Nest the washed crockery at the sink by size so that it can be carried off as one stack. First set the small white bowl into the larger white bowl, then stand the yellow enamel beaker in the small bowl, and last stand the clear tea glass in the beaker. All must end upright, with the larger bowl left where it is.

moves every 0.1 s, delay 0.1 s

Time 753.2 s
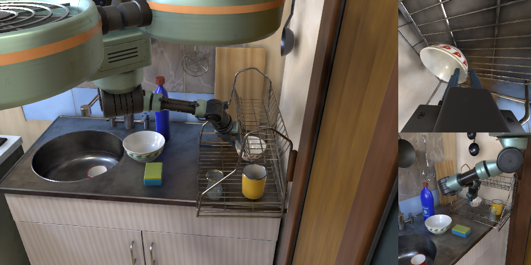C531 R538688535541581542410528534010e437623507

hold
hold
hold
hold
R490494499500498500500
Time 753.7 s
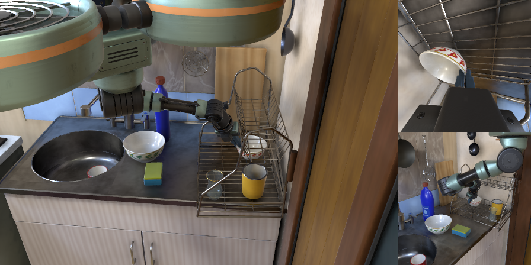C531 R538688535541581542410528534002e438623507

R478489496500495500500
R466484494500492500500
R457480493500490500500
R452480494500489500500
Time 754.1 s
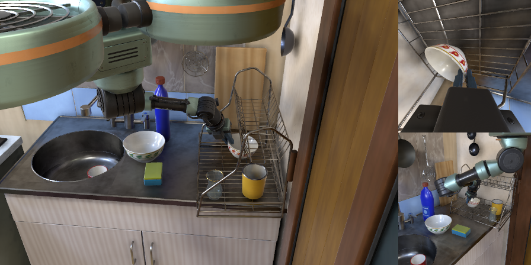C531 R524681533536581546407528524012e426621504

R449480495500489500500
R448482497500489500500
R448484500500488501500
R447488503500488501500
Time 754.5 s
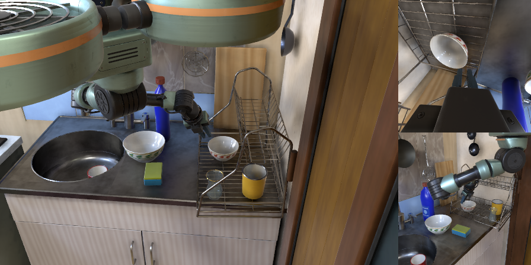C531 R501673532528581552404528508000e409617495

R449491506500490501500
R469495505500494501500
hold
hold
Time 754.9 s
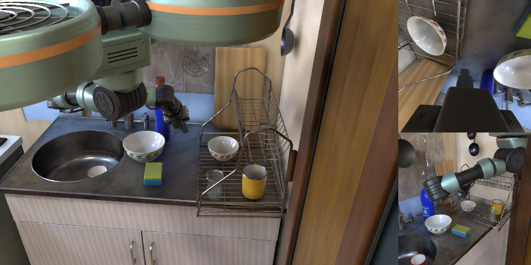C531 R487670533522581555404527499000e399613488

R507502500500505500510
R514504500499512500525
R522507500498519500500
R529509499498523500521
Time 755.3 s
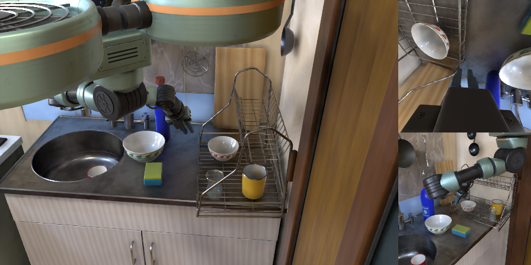C531 R492672533528581551404527510020e399611489

R530510499498525501500
R528510499498524501500
R522507499498518500500
R514503499499511499500
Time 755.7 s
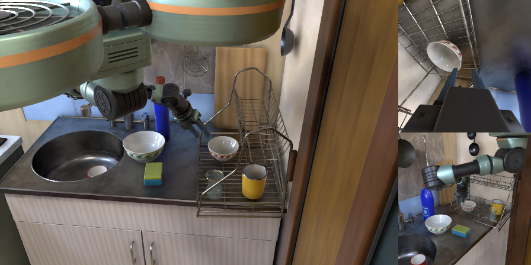C531 R504676533543583535413527542034e405605496

R507501499499506499500
R502501500500503500500
R501501500500501500500
hold
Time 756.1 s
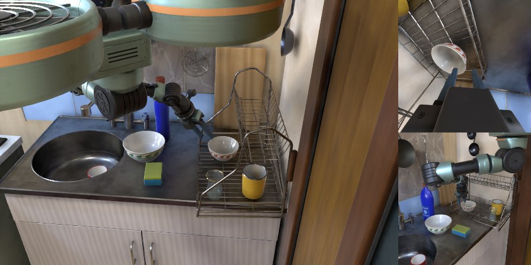C531 R507677533546583531417528549034e407602499

hold
hold
R504507502
R508515505
R511520507
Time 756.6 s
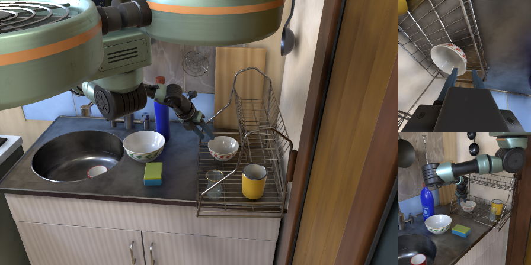C531 R508679533546583531417528549034e408603499

R512521508
R510517506
R506511504e507511501
R502505502
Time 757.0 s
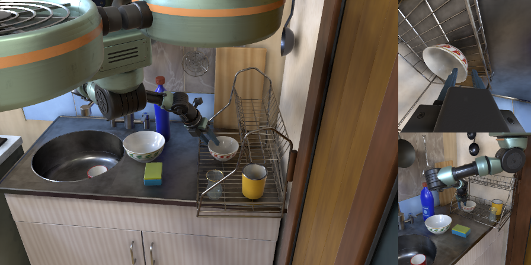C531 R513687536546583531417528549034e414609502

hold
R500500500
R500500500500500500466
hold
hold
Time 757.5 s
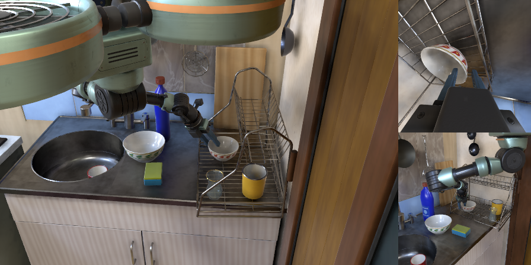C531 R513688536546583531417528549023e414611502

hold
hold
hold
hold
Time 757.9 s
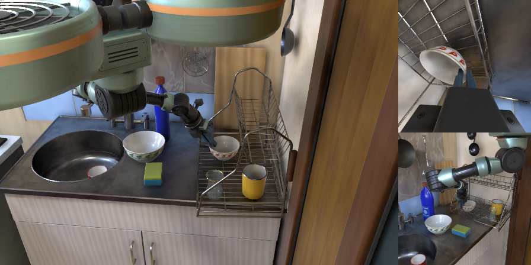C531 R513688536546583531417527549007e414611502

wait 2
R495491499500497500500
R489482497500494500500
R480473495500491500500
R472469494500487500500
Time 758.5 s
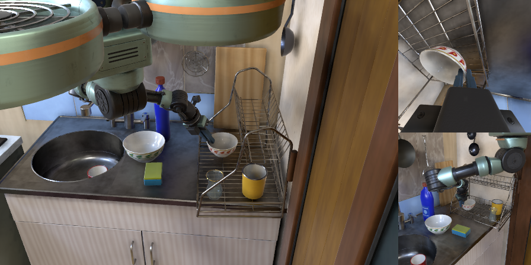C531 R510683536544583534414527544007e412610501

R464470496500485500500
R458475497500485500500
R453482499500484500500
R451488501500484500500
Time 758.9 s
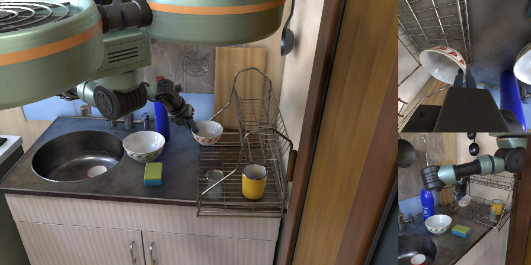C531 R490670534534583544406527521007e397603489

R450492502499484500500e474494466
R449495502499485500500e476495463
R449498502500485500500
R449501501500485501500
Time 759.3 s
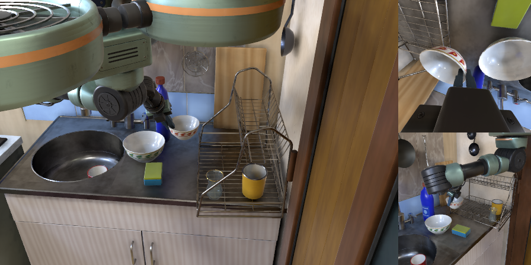C531 R471667535524583550404527501007e388601477

R450504499500486501500
R450507498500486500500
R452509497500487500500
R457510496500488500500
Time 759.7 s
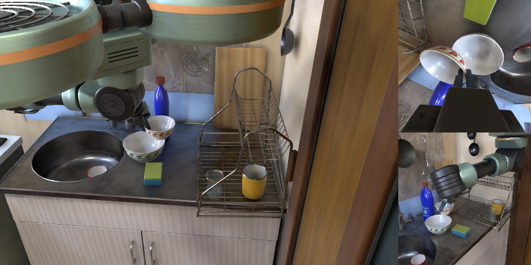C531 R446670534511584554406527478007e380598457

R469509497500491500500
R481507498500495500500
R490504499500497500500
hold
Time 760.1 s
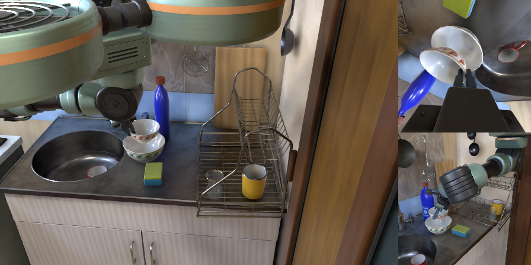C531 R436673533506584555409527469007e379599450

R499500500
hold
hold
R504502502499500502500e502507508
R507505504499500504500e504509517
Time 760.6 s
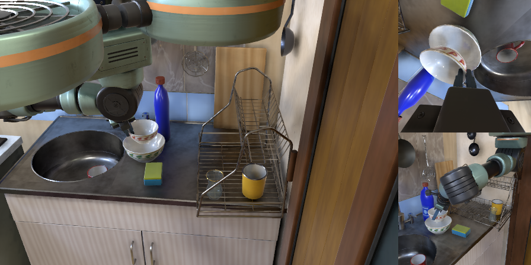C531 R436674533505584554409526468007e379599450

R506515503499500503500e504513513
R503525500
R500527500
R500525499
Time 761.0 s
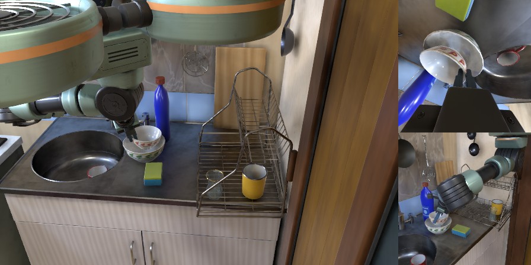C531 R438682534502585553408522468007e381605455

R500520499
R500515500
R500511500
R500508500
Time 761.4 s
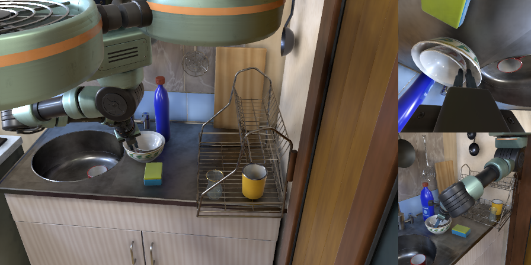C531 R438690534502585553408522468007e382611455

hold
R500502500
R500502500
R500502500500500501510
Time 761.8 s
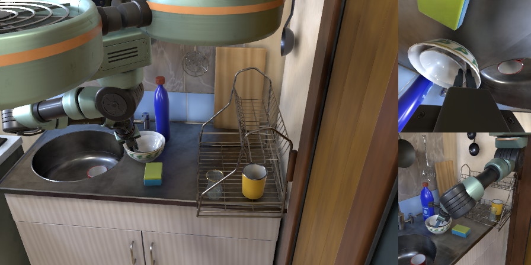C531 R438692534503584553408523468007e382612454

R500502500500500501508
hold
R500500500
hold
hold
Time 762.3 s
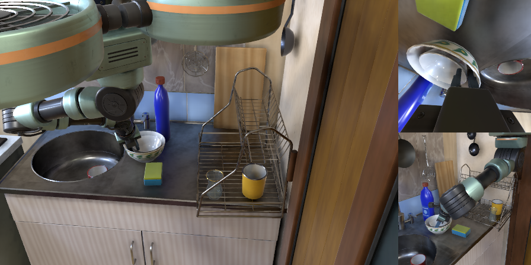C531 R438692534502584554408522468015e382612455

hold
R499490496
R498479491
R498472487500499499500e493482487
R502469486498498496504e494481487
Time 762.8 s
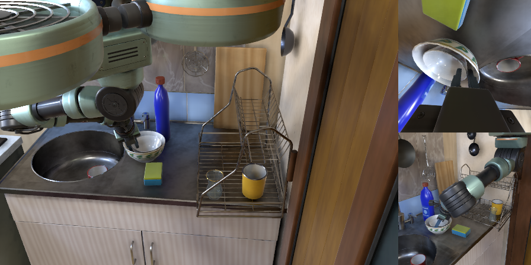C531 R437688532502584554408522468015e381609453

R517472491496495488500
R534479495493491480503
R546487496491488475500
R551493495490487475503
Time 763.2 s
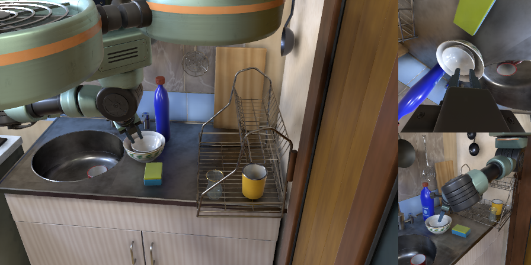C531 R445676528513586549416536459022e380605450

R554496493490487476500
R555497490489487478500e515537512
R555497488487488480500e517537514
R554497486486489481504
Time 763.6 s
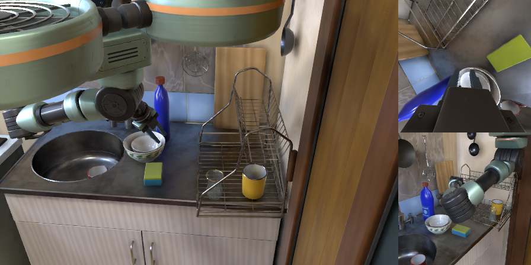C531 R468673525535585540444553437025e385618455

R552497484486490484500
R552497481485490486500
R551496478485491487500
R549495476485492488500e530529513
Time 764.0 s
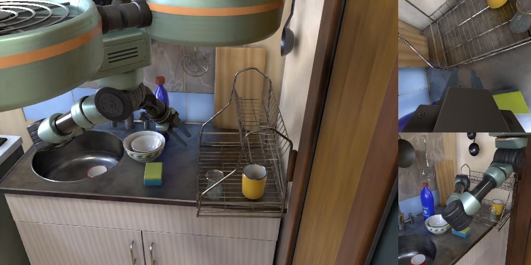C531 R492672517551581528469548418029e394632463

R548495474484492490500e533529512
R547496473483492492500e534527512
R546497472484493493500e536524510
R545498471484494493500e537523507
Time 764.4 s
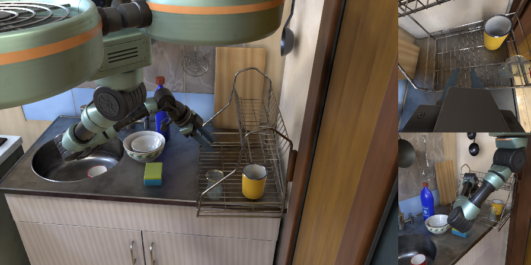C531 R516670504561578514488527404029e413647470

R543499471484495494500e537521503
R539500472486495495500
R530500479490496497500
R519501487493498498500
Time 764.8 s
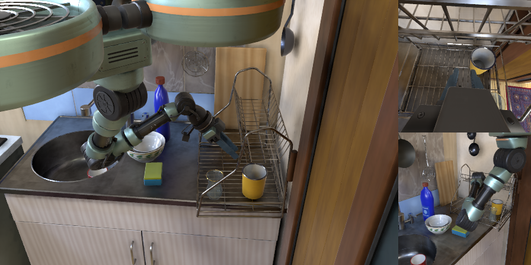C531 R533670493566575503496507400029e425654471

R510500494
R504500498499500499500
R502500499
hold
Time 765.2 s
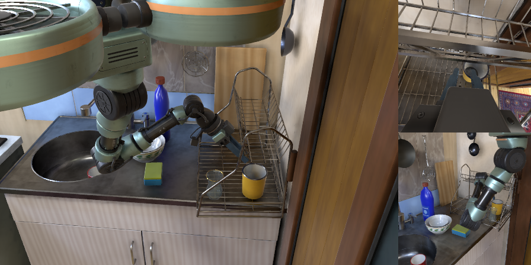C531 R538670489567574499498500400029e430656471

hold
hold
R505507500
R511515500
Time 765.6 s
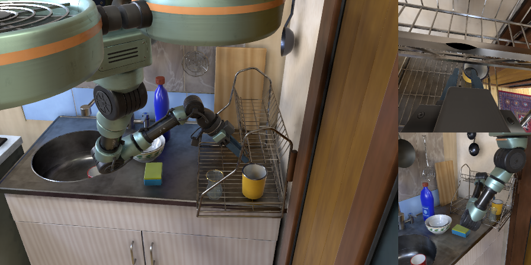C531 R539671489568574499498501400029e431656470

R516519500499500500500
R517520500
R514516500
R509511499
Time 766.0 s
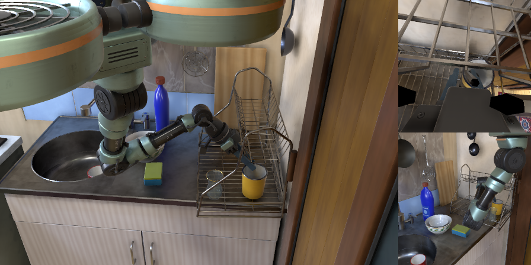C531 R546679489567574498498499400029e435658470

R505505500
hold
R500500500
R499500500500500500471
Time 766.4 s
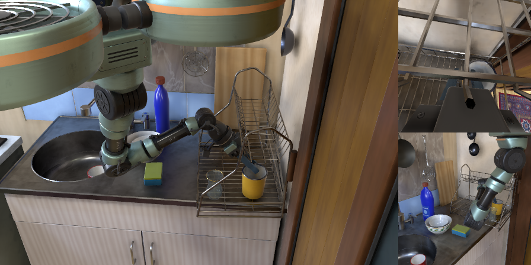C531 R547681489567574499498500400029e436658469

hold
hold
hold
hold
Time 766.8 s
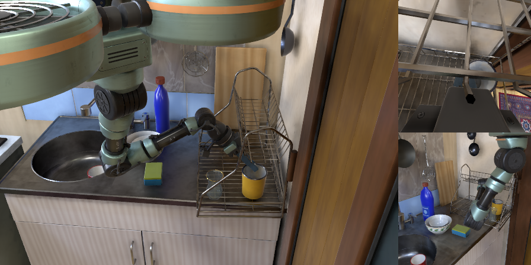C531 R547681489567574499498500400007e436658469

hold
R491495506500498500500
R481490513500496500500e486497498
R471485520500495500500e480495498
R464480525500493500500e476492499
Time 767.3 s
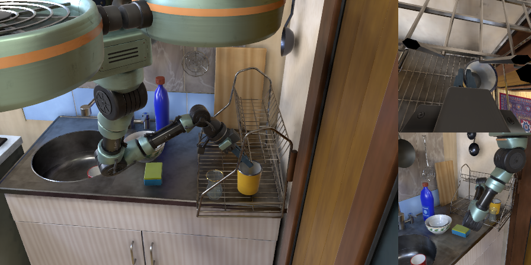C531 R541678493568574501502500400006e433657469

R460478528500492500500e474490498
R459478529499491500500e476490496
R458478528499490500500e477491493
R456479526500489500500
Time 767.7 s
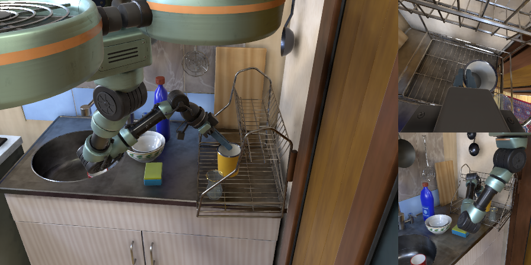C531 R524668506567574510515499401006e422653468

R455482526500488500500
R454485526500487500500
R451489525499485501500
R450493524499484501500
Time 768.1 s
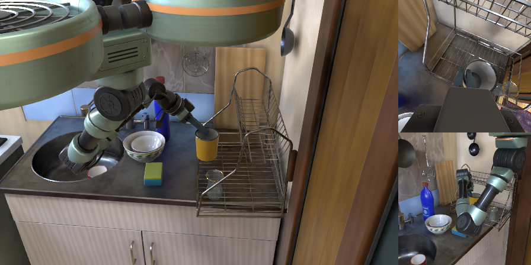C531 R500660518563574524537499407006e409649460

R451495523500483500500
R452497522500482500500
R454499520500481500500
R457500518499481500500
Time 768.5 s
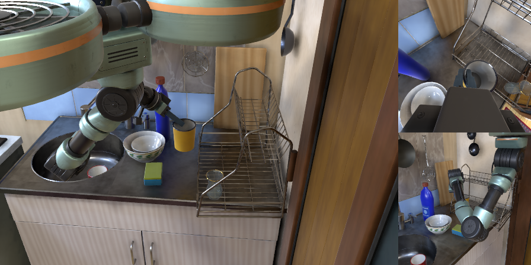C531 R479659528554574541561499421006e405648449

R461501516499481500500
R463502515500481500500
R465503513500481500500
R466504511499481500500
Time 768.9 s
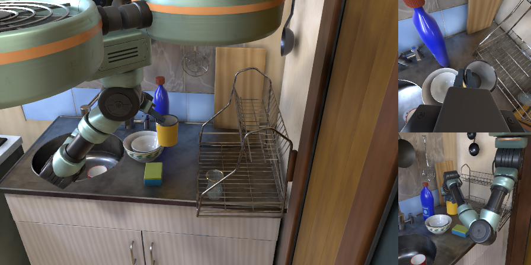C531 R464659534542574553579498439006e405648444

R467505510499481500500
R468506510500481500500
R470508509500482500500
R473510508499484500500e511509494
